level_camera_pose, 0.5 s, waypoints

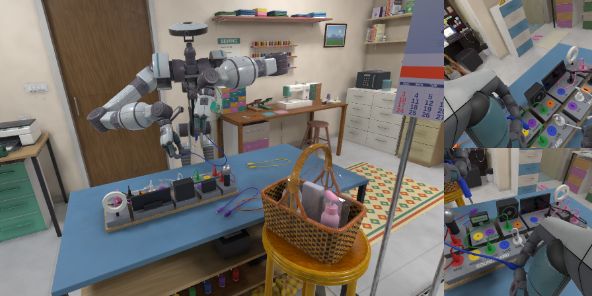R -220 455 1117, 46 89 1, -25 14 -96, 0, tips 24 45 133, 27 69 136, 9 55 79. L -117 321 1037, -17 98 6, -7 -7 100, 0, tips 24 -46 133, 28 -67 136, 9 -56 79. Base. Camera 576, -2 35 94, 100 4 0
R445614529546589501475514404000t500500500i500500500m500500500 L471580509483598506493493600000t500500500i500500500m500500500 B500500500

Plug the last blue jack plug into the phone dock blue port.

R425600513574567502483522404000t501506497i501493496 L458610502507600500499500600000t501494497i501507496
